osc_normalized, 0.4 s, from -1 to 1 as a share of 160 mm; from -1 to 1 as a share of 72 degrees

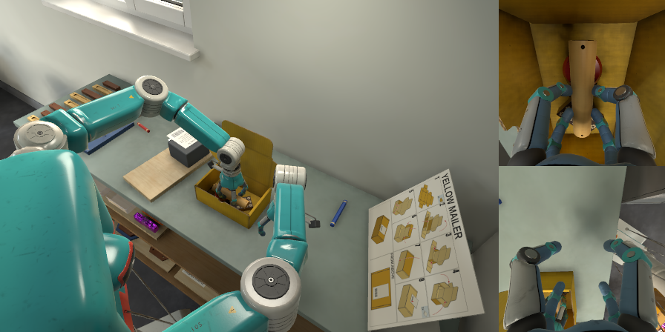R 533 -11 953, 0 0 -100, -96 27 0, 82, tips 0 -47 123, 49 0 124, 0 48 123, -49 0 123. L 497 247 835, 0 0 -100, 25 97 0, 40, tips 0 27 122, 26 0 123, 0 -26 123, -28 0 123. Base. Camera 227 -388 1699, 32 62 -72, 90 -44 3

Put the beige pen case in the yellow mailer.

[0.000, 0.000, 0.000, 0.000, 0.000, 0.000, 0.06, 0.000, 0.027, 0.000, -0.087, 0.000, 0.000, 0.000, -0.090, 0.000, 0.090, 0.000, 0.000, 0.000, 0.000, 0.000, 0.000, 0.000, 0.000, 0.15, 0.000, 0.054, 0.012, 0.076, 0.000, 0.018, 0.000, -0.085, 0.014, -0.077, 0.000, 0.016, 0.000, 0.000, 0.000]
